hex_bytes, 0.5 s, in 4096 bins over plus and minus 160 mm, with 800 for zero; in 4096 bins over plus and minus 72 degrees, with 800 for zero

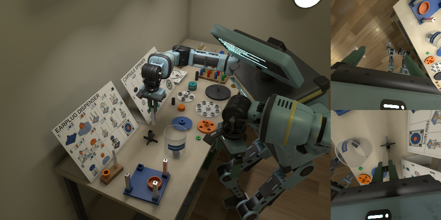R -54 840 1038, 1 100 0, -91 1 41, 15. L 202 692 595, 0 100 1, -23 -1 97, 110. Base. Camera 1048, 0 63 78, 100 -1 0

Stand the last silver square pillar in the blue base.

800800800800800800EF78008008008008008000009B1A0F800
